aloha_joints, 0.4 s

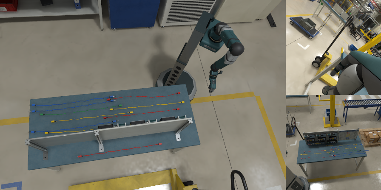R joints 63 57 136 -56 0, 252 -339 1022, 4 -8 -100, 46 -88 9, 18, tips 15 24 124, 15 70 125, 7 44 74. Torso joints 936. Base. Camera -143 -1434 2802, -7 38 -92, 89 45 11
[1.094, 0.997, 2.382, -0.972, -0.007, 0.19, 0.015, 0.024, 0.124, 0.015, 0.070, 0.125, 0.007, 0.044, 0.074, 0.936, 0.000, 0.000, 0.000]

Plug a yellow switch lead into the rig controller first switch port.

[1.096, 0.997, 2.380, -0.970, -0.008, 0.18, 0.016, 0.025, 0.124, 0.015, 0.069, 0.125, 0.007, 0.043, 0.074, 0.936, 0.132, -0.015, -0.230]
